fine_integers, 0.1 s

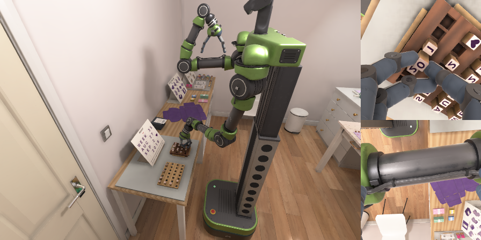R 266 -214 1587, 0 0 -100, 100 0 0, 126, tips 0 -75 146, 12 74 147, -12 74 147. L 428 -41 862, -7 1 -100, 87 48 -6, 0, tips 0 12 145, 12 -11 146, -12 10 129. Base. Camera 211 986 1831, 20 -81 -56, -98 -22 -3
26619,-21405,158712,-22200,-22201,18,12610,0,-7484,14559,1152,7362,14675,-1151,7362,14675,42817,-4123,86179,-15640,-26504,455,0,0,1168,14474,1151,-1141,14559,-1151,1024,12880,0,0,0

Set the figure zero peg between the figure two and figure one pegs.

26602,-21384,158718,-22207,-22209,14,12610,0,-7483,14560,1152,7360,14675,-1152,7360,14675,42770,-4168,85579,-15646,-26494,443,0,0,444,14199,1152,-344,14260,-1152,1215,12827,-2,1,-2
